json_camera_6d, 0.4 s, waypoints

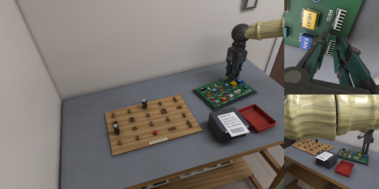R 484 -112 1153, 10 75 66, -42 -57 71, 21. Base. Camera 766, -9 -75 -65
{"arm": {"position": [0.484, -0.112, 1.153], "rotation": [-0.902, 0.346, -0.257, -0.419, -0.566, 0.710], "gripper": 0.021}, "base": [0.000, 0.000, 0.000]}

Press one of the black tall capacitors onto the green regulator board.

{"arm": {"position": [0.481, -0.121, 1.143], "rotation": [-0.905, 0.346, -0.246, -0.411, -0.568, 0.713], "gripper": 0.021}, "base": [0.000, 0.000, 0.000]}
